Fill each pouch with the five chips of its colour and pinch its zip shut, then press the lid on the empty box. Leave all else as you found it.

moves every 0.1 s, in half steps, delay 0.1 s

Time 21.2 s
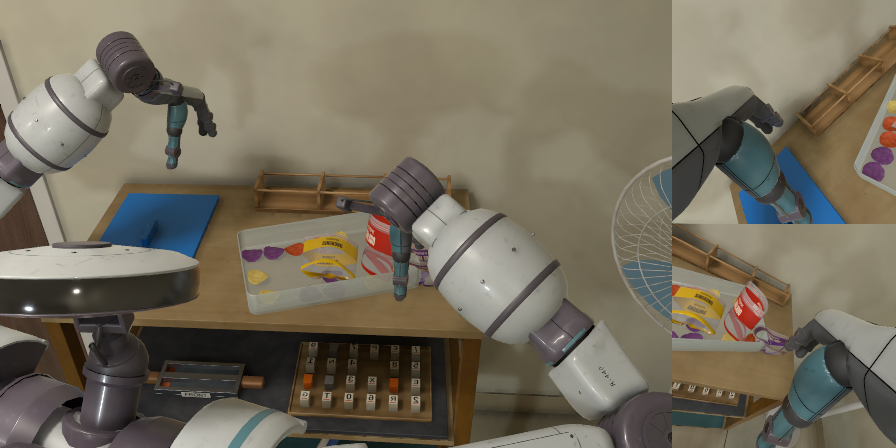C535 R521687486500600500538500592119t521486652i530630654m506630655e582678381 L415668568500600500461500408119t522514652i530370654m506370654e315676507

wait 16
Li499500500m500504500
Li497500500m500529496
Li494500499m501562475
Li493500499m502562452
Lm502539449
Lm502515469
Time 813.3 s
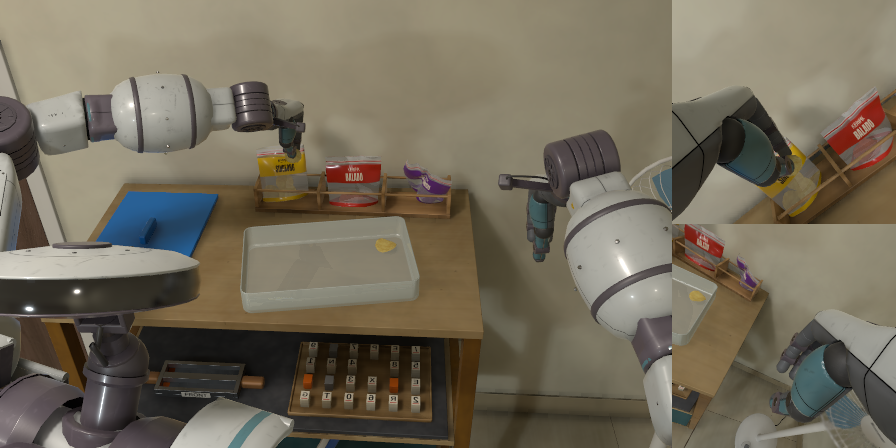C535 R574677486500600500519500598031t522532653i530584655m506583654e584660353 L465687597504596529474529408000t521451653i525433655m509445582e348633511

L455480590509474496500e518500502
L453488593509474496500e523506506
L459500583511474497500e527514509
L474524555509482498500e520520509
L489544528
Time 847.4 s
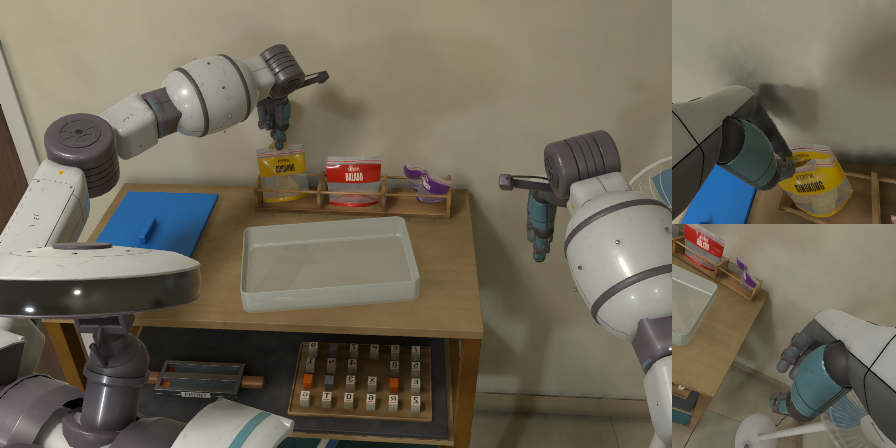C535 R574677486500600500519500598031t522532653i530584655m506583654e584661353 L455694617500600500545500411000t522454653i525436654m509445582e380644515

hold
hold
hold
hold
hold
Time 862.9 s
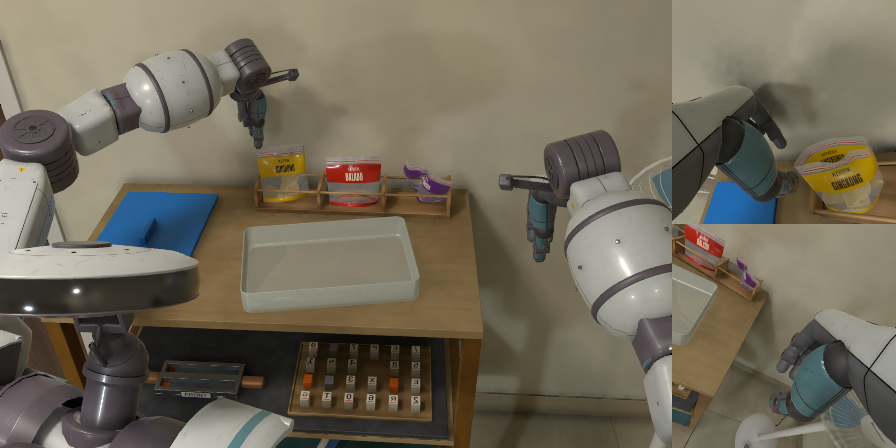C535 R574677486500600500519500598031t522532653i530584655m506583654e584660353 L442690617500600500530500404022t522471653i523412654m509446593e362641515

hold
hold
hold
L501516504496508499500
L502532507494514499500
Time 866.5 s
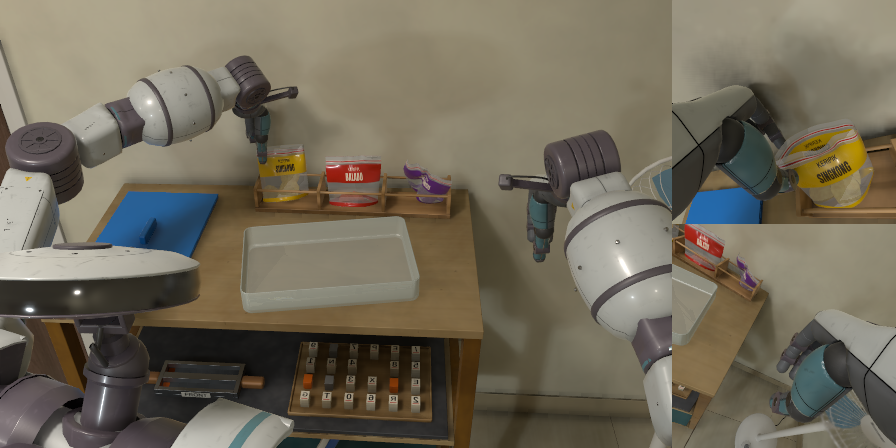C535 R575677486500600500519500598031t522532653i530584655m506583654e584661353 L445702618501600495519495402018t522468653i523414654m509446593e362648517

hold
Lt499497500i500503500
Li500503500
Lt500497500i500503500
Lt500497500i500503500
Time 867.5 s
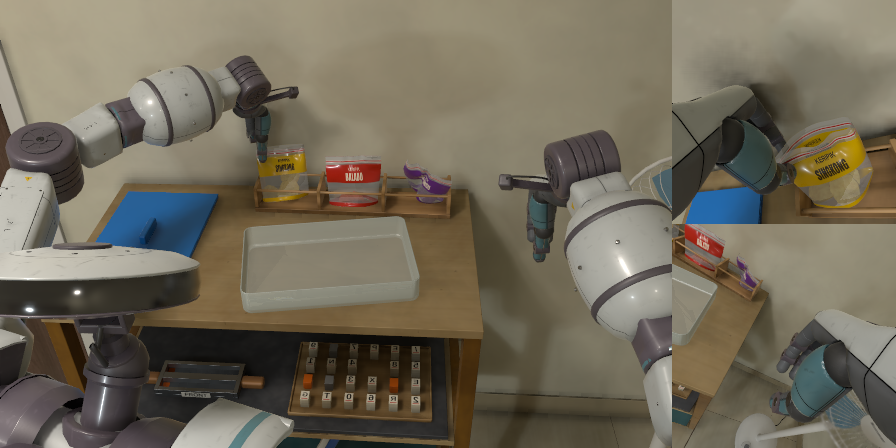C535 R574677486500600500519500598031t522532653i530584655m506583654e584661353 L445702618501600495519495402005t522460653i523423655m509446593e362648517

Lt500497500
Lt500497500i501504500
Lt500497500i500503500
Lt500497500i500503500
Lt500497500i500504500
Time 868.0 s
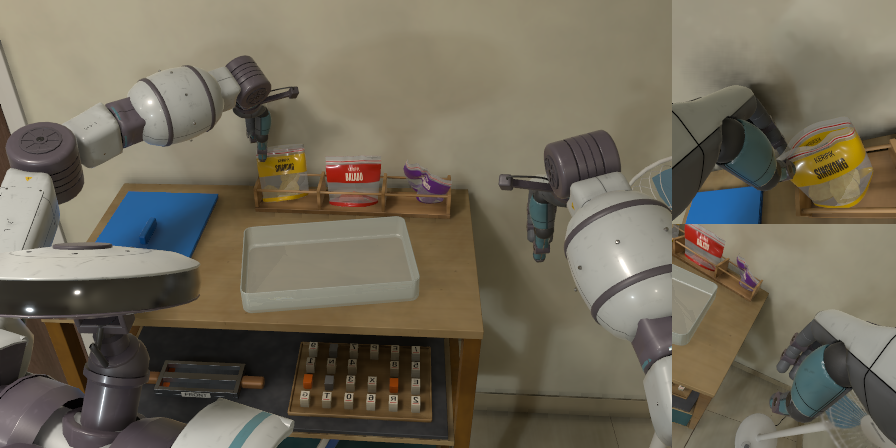C535 R574677486500600500519500598031t522532653i530584655m506583654e584661353 L445702618501600495519495402000t522455653i525428655m509446593e362648517

Lt499497500
Lt499496500i500504500
Lt500496500i501505500
Lt500495500
Lt500494500i501507499
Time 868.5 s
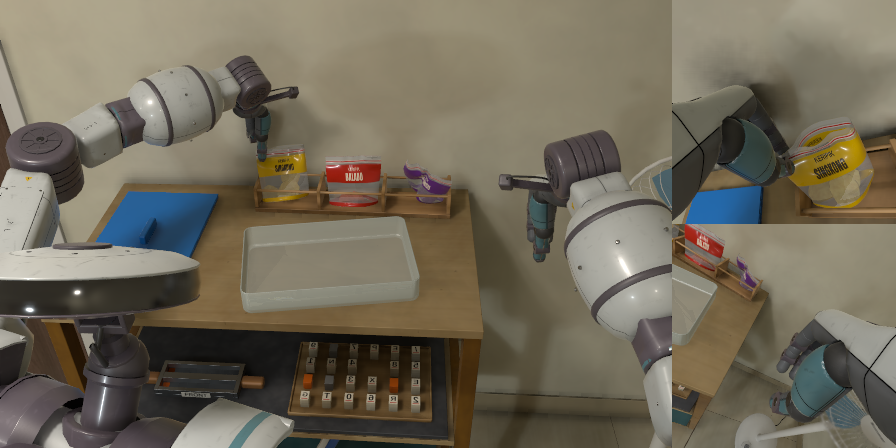C535 R574677486500600500519500598031t522532653i530584655m506583654e584661353 L445702618501600495519495402000t521453654i524431656m509446593e362648517

Lt501496499i501505499
Lt501491497i501510497m500500498
Lt501486496i502514496m500501496
Lt501485495i502514495
Lm500500496
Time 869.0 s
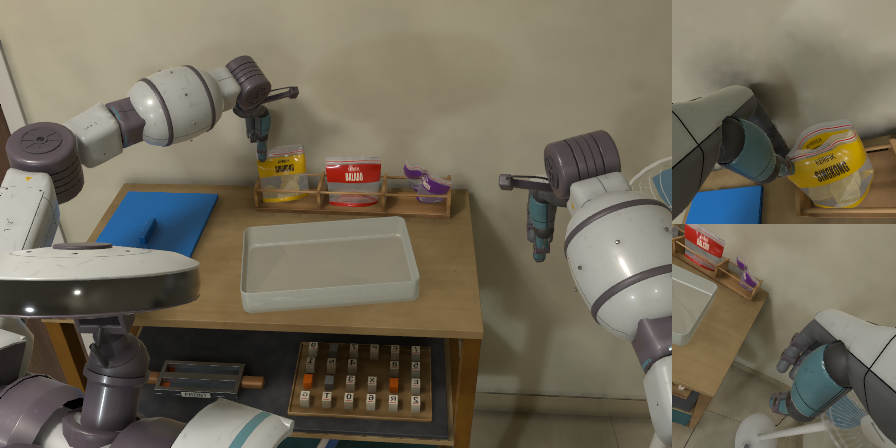C535 R574677486500600500519500598031t522532653i530584655m506583654e584661353 L445702618501600495519495402000t521453654i525433656m509446591e362648517

Lm500500496
Lt502486496m500500496
Lm500500496
Lm500500496
Lm500500496
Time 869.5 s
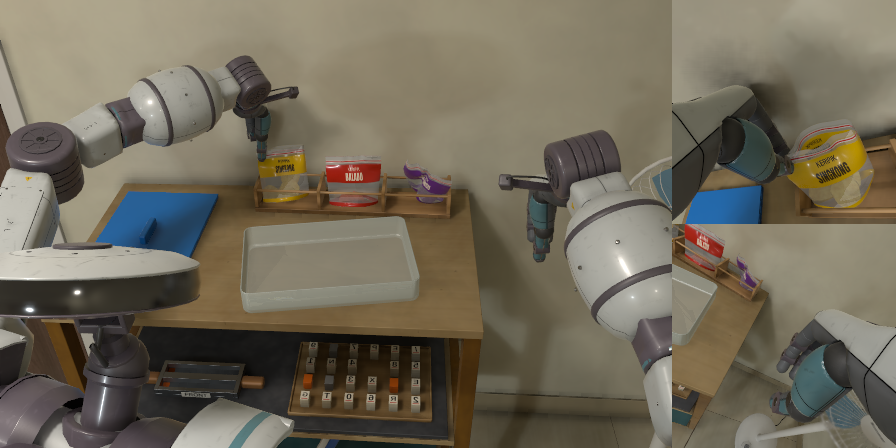C535 R574677486500600500519500598031t522532653i530584655m506583654e584661353 L445702618501600495519495402000t520452654i525433656m509446584e362648517

hold
Lm500499498
Lm500499498
Lm500498498
hold
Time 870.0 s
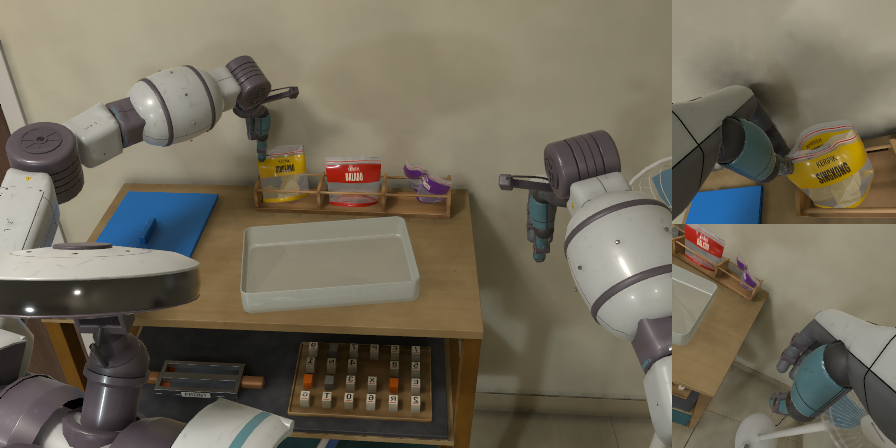C535 R574677486500600500519500598031t522532653i530584655m506583654e584661353 L445702618501600495519495402000t520452654i525433656m509445580e362648517

hold
hold
hold
hold
hold
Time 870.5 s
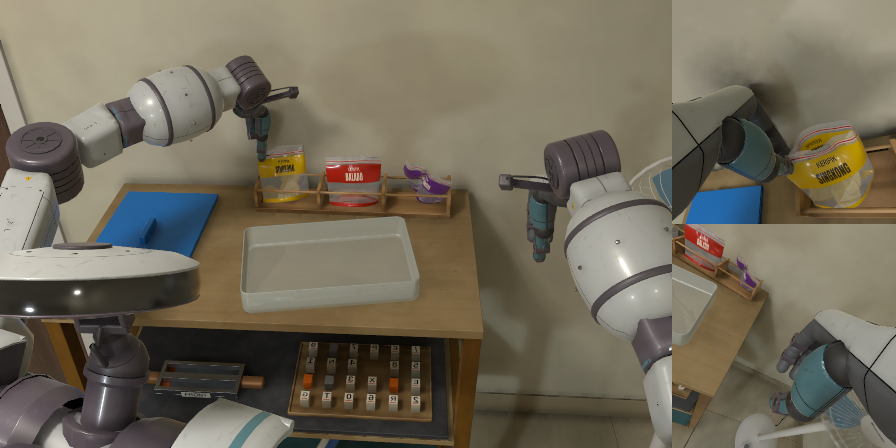C535 R574677486500600500519500598031t522532653i530584655m506583654e584661353 L445702618501600495519495402000t520452654i525433655m509444578e362648517

hold
hold
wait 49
L500500498500502500500
L500498490504512501500
L501496480508524502500
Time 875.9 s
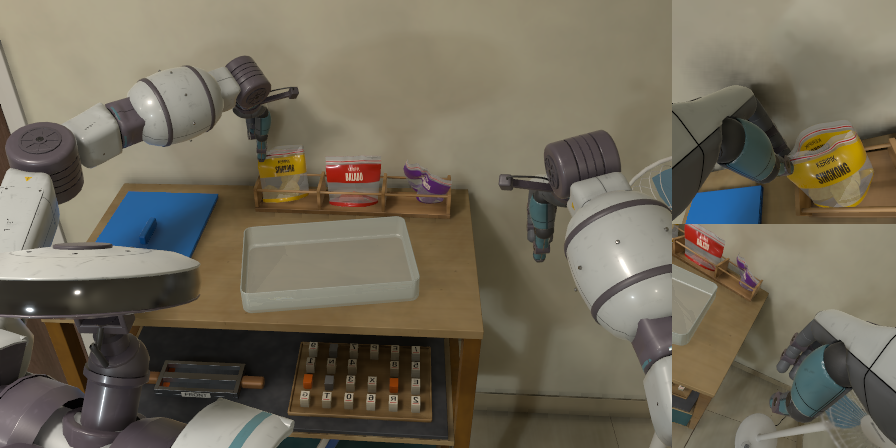C535 R575677486500600500519500598031t522532653i530584655m506583654e584661353 L445702618501600496518495402000t519452654i525434655m509444578e362648517

L500496475508530500500
L502496476508528500500
L501498486504518499500
hold
hold
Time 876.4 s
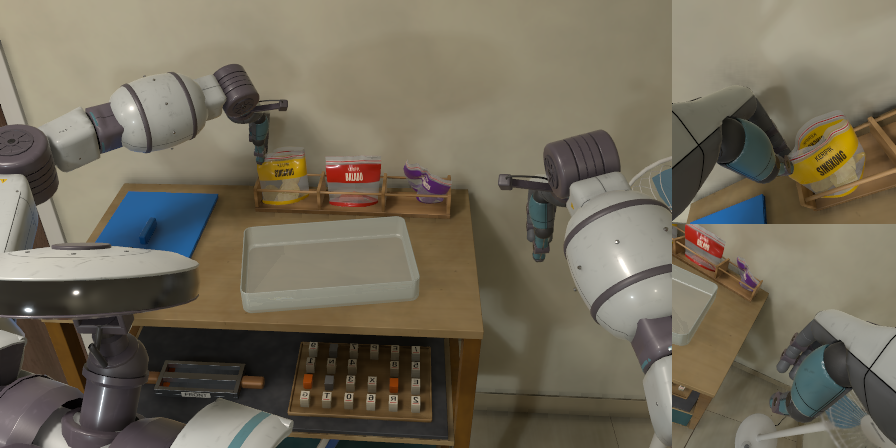C535 R574677486500600500519500598031t522532653i530584655m506583654e584661353 L445701613500600502497502400000t519452654i525434655m509444578e351648516

hold
hold
hold
hold
hold
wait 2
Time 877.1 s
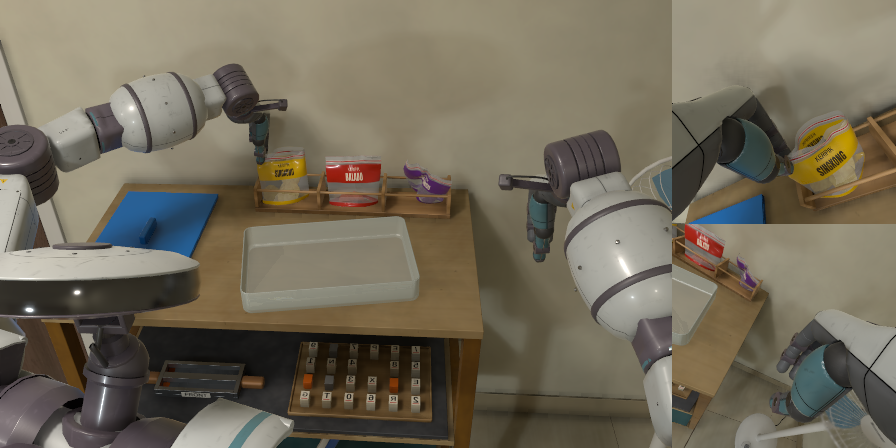C535 R574677486500600500519500598031t522532653i530584655m506583654e584661353 L445701613500600502497502400000t519452654i525434655m509444578e350648516

hold
hold
hold
hold
hold
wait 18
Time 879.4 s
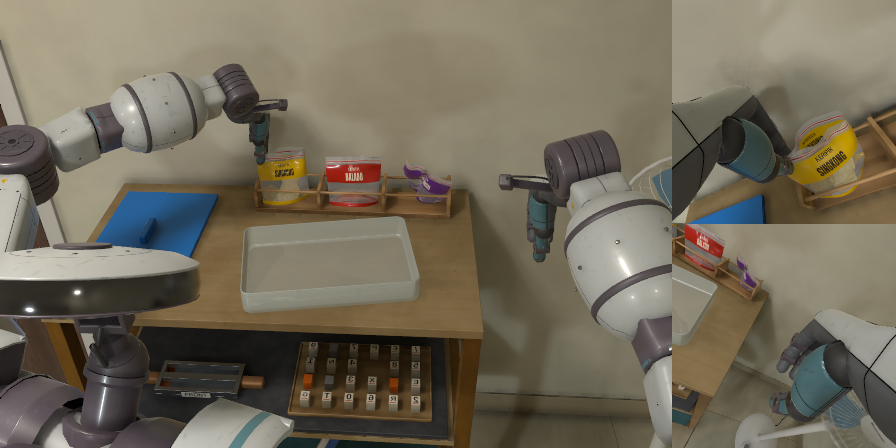C535 R574677486500600500519500598031t522532653i530584655m506583654e584661353 L445701613500600502497502400000t520452654i525434655m509444578e350648516

hold
hold
hold
hold
hold
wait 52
